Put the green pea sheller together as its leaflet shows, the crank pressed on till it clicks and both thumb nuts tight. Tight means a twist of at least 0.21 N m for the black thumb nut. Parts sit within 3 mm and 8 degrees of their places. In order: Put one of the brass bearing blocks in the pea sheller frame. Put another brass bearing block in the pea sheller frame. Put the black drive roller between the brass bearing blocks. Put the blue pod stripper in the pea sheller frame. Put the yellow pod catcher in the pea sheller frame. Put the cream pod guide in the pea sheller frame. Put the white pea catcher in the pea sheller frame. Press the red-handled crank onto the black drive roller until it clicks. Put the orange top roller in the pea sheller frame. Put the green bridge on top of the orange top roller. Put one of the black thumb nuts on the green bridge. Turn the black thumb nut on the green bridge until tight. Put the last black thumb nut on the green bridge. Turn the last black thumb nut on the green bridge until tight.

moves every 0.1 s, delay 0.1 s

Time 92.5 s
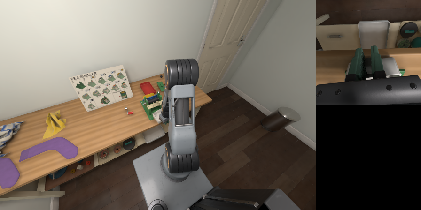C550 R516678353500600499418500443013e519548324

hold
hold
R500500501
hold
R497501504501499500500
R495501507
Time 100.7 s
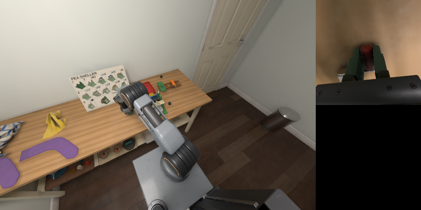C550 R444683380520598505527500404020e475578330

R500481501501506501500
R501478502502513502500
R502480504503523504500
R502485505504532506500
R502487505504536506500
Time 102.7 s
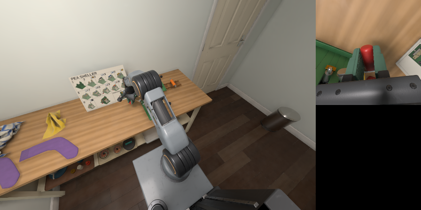C550 R448658390490599494412494547020e489564331

R502496505493535502500
R503497506493534502500
R506504506495526501500
R508511505497516501500
R507513504498508500500
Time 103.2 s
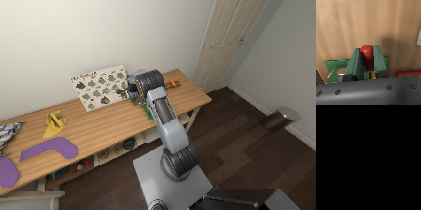C550 R450658393482598491452499588020e492565333

R507511504
R504507502
hold
hold
hold
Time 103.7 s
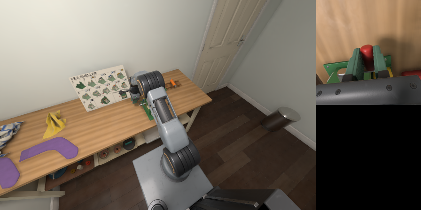C550 R452662394482598491456500590020e493567335

R502499500
R504499501500500501500
R505499502
R506500503
R507500503
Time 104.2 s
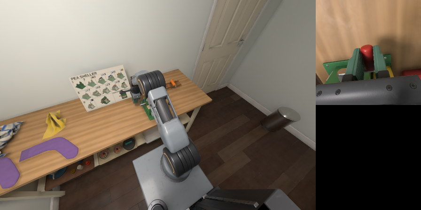C550 R453662394481598491456500590020e494567335

R507500503
hold
hold
R500500500
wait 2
R502500501
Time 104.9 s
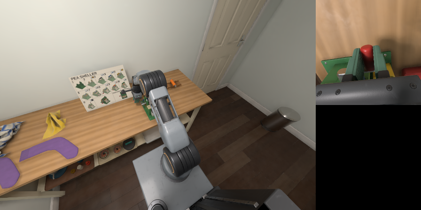C550 R456662395481598491456500590020e495567336

R503500501
R505500502
R506500503
R506500503
R505500503
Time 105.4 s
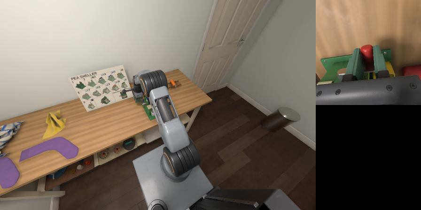C550 R458662396481598491456500590020e496567337

R505500502
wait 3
R503500501
R501500500
R499500499
R497500498
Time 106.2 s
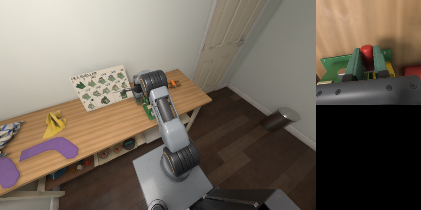C550 R458662396481598491456500590020e496567337

R497500498
hold
R498500499
hold
hold
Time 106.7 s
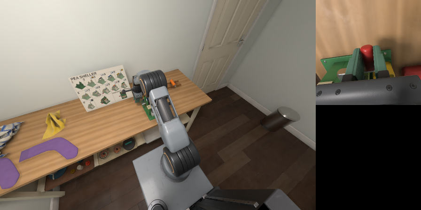C550 R457662396481598491455500590020e495567336

hold
R500500500
R501500501500501500520
hold
R501500501
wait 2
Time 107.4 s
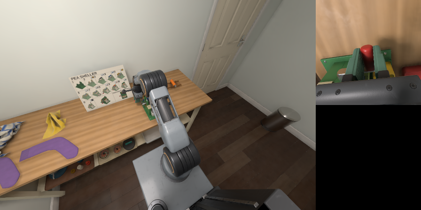C550 R457662396481598491456500590020e495567336

hold
hold
hold
hold
hold
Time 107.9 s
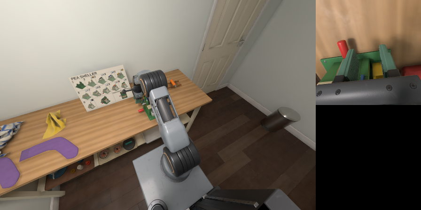C550 R457662396481598491456500590040e495567336

hold
hold
R500495500
R500490500
R500481500
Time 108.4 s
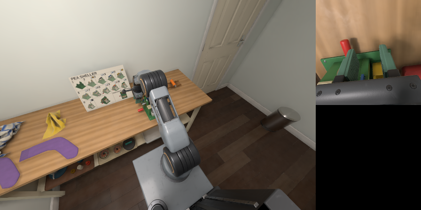C550 R457662396481598491456500590040e496567336

R500474500
R500470500
R501471500
R500478500
R500486500
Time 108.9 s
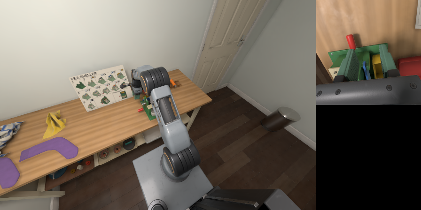C550 R457648396481598491456500590040e497561332

hold
R500498500
hold
hold
B502500496
B506500485
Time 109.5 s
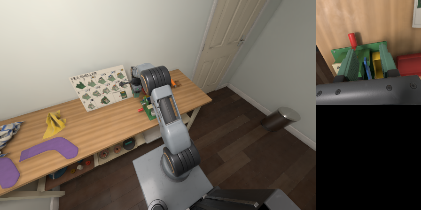C550 R457645396481598491456500590040e498559331

B512500468
R501501502 B518499452
B523499441
R501500501 B526498434
R501500501 B527498431
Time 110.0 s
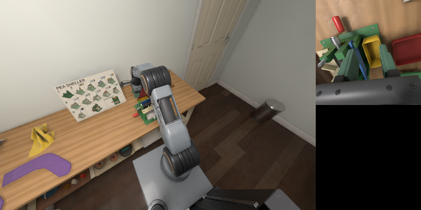C550 R458645396481598491456500590040e498559332

B527498431
B525499438
B522499447
B517499458
R499499499 B511500474
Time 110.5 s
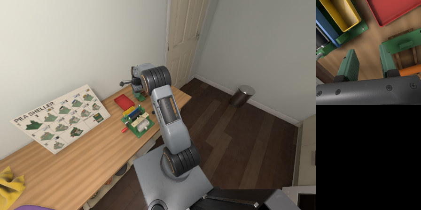C550 R458645396481598491456500590040e498559331

hold
R498499498 B505500510
B510500526
R498501500 B517501543
B522501556
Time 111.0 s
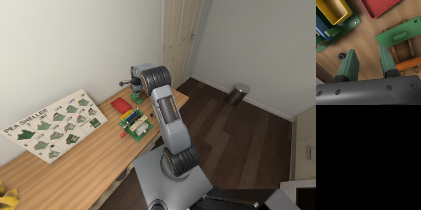C550 R457644396481598491456500590040e498559332

R499500499500499500500 B525501564
B527502568
R499500500 B527502569
B526502563
B522501553
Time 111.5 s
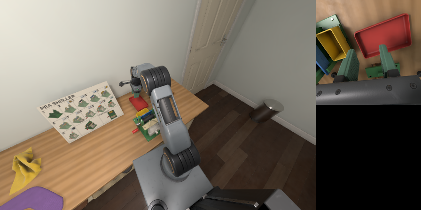C550 R457645396481598491455500589040e498559331

R501500501 B516501539
B510500524
hold
R502500500500501500500
hold
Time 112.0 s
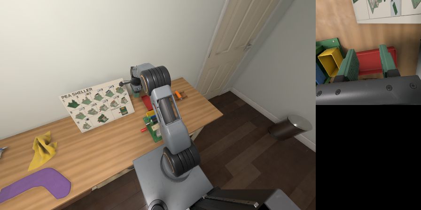C550 R457645396481598491455500589040e498559331

hold
hold
hold
R505501502500502500503
R511503504499506499500
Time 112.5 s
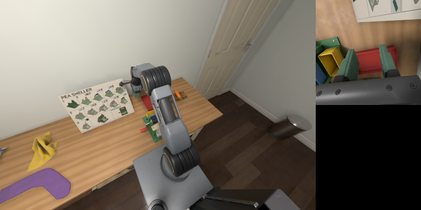C550 R457645396481598491456500590040e498559331

R521505507498511498500
R531507511498515497500
R541510514498520496500
R547512516498523495500
R549512517498525495500
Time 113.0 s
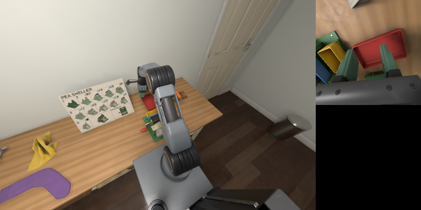C550 R471648401483598492478504597043e503560334

R548512518498525495500
R548512518498524495500
R550512518498525495500
R550512517499525496500
R549512517500524496500
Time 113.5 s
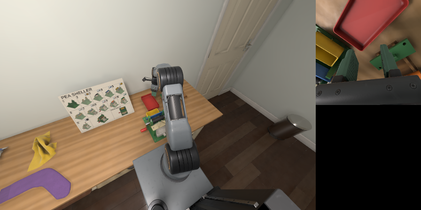C550 R497655410489599494525508596043e513564340

R549512517500524496500
R549512517499525496500
R549512517500525496500
R549512517500525496500
R548511517501525496500
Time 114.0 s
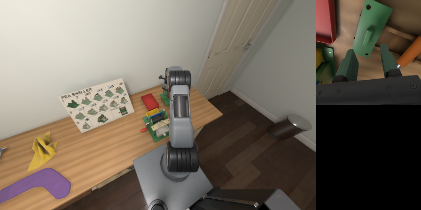C550 R524661419494600497566506575043e524572346

R548511517501525496500
R543510515501522497500
R535509512501517498500
R525506509501512498500
R515504506501508498500
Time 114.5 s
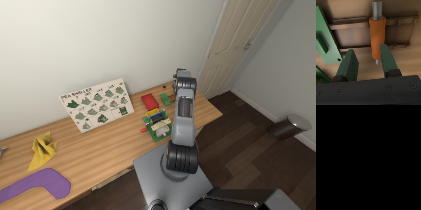C550 R547667427499600499591502541043e535584350

R506502502
hold
R500499500
hold
R499501500
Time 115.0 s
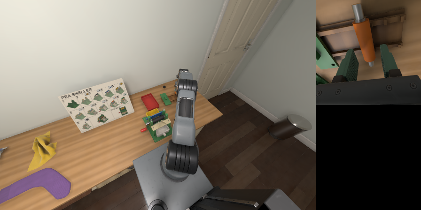C550 R552668428500600500594500535043e536587351

R498506501
R497512501
R497519501
R498523501
R499520501
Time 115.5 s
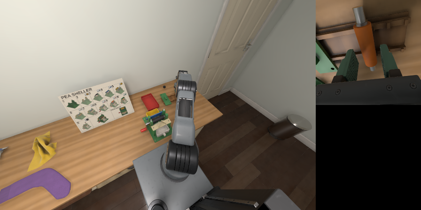C550 R551673429500600500594500535043e536590352

R500516500
R500508499
hold
hold
R500500500500500501460
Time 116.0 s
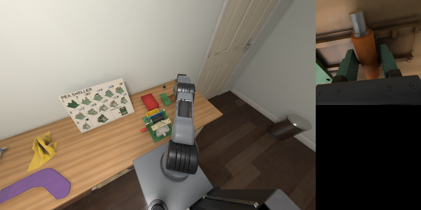C550 R550679429500600500594500535043e536595353

R500500500500500501460
R500500500500500500460
hold
R500500500500500500460
hold
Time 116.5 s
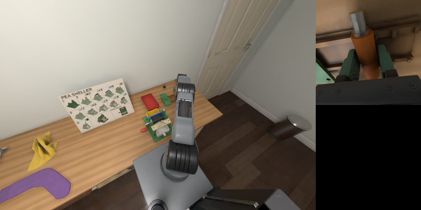C550 R550679429500600500594500535032e536595353

hold
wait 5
R500493500
R500486500500499500500
R497479495500496500500
R492477487500492500500
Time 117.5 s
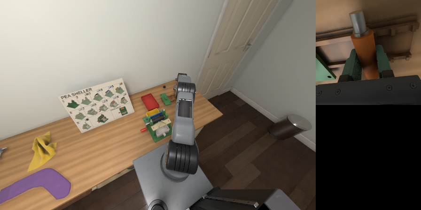C550 R550677429500600500594500535029e536593352

R485475477500486500500
R479477467500480500500
R475477460500475500500
R473476457499473500500
R473475456499473500500
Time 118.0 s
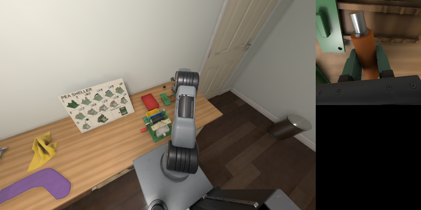C550 R542665415500600501579500561029e532570344

R473475456499473500500
R474476456499473500500
R473476457499473500500
R473476458499474500500
R473476457499474500500
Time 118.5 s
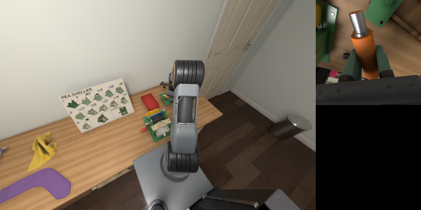C550 R527652391500600500540500592029e525549326

R473477456500473500500
R473480456500472500500
R472484454499471500500
R471489454499472500500
R473494458499474500500
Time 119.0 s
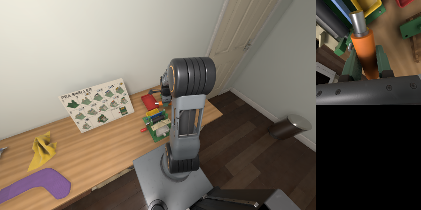C550 R513641368501600501490499599029e520536304

R477498463499477500500
R484505475499484500500
R490512485499490501500
R495516493499495501500
R498514499
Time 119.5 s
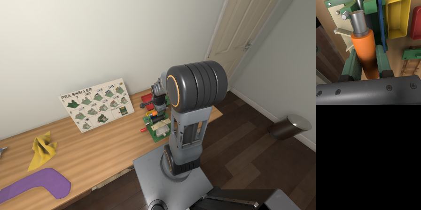C550 R502643351500600500455500589029e518533293

R500508500
hold
hold
hold
R499501500
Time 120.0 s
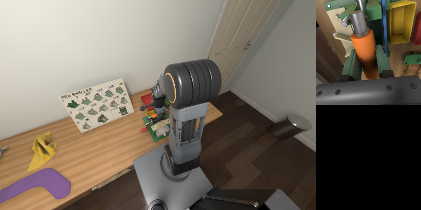C550 R502647350500600500454500589029e518534296

R499503500
R499503500
R499503500
R499504500
R500506500
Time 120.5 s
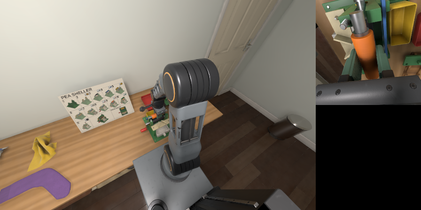C550 R501648350500600500454500589029e517535297

R500507500
R500506500
R500503500
hold
hold
